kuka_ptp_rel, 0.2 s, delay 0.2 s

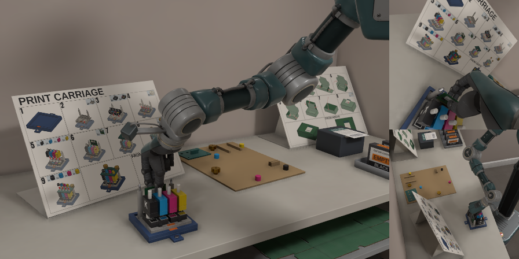R joints 37 19 -74 91 3 -95 99, 498 -30 82, 0 -5 -100, 83 -56 2, 3, tips 15 37 124, 24 55 125, 7 55 125, -10 38 59, -21 40 53. Torso joints 911. Base. Camera 53 692 445, 42 -87 -26, -90 -44 1

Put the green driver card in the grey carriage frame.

PTP_REL {A1 -0.38, A2 0.48, A3 0.22, A4 0.13, A5 -0.04, A6 1.04, A7 0.34}
GRIP(0.0)
